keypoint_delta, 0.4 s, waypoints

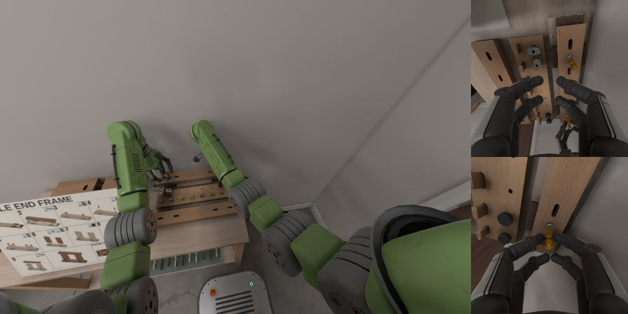R -86 642 504, 18 98 11, -50 0 86, 12, tips 19 -15 146, 18 13 146, -18 9 144, -18 -7 144. L -313 587 406, 21 98 1, -4 0 100, 19, tips 19 18 146, 18 -18 146, -18 -18 146, -18 18 146. Base. Camera 1584, 0 75 66, 100 0 0

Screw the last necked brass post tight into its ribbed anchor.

R507499495486501547437501501t500496500i500505501m500508503r500490502 L500500500i500500500m500500500r500500500 B500500500
